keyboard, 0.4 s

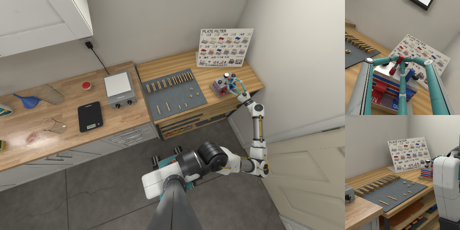R 430 823 606, -46 0 89, 89 0 46, 10, tips 0 -20 200, 6 3 199, -5 4 200. Base. Camera 981, -1 93 36, 100 1 0

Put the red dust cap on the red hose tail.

> f10 x10
